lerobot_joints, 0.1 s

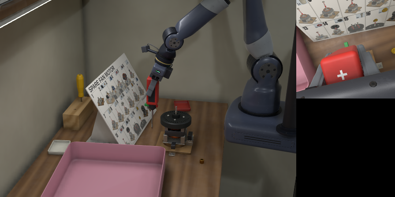R joints -19 22 110 -9 28 19, 459 125 222, 36 5 -93, 13 -99 0, 42. Torso joints 572. Base. Camera -75 1651 912, 31 -86 -41, -94 -34 0
{"j1.pos": -19.5, "j2.pos": 21.7, "j3.pos": 109.9, "j4.pos": -8.8, "j5.pos": 27.8, "j6.pos": 19.0, "grip.pos": 38, "t1.pos": 572.2, "forward.pos": 0.0, "left.pos": 0.0, "turn_left.pos": 0.0}

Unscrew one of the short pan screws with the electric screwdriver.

{"j1.pos": -19.5, "j2.pos": 15.8, "j3.pos": 107.0, "j4.pos": -6.9, "j5.pos": 36.5, "j6.pos": 16.9, "grip.pos": 29, "t1.pos": 572.3, "forward.pos": 0.0, "left.pos": 0.0, "turn_left.pos": 0.0}
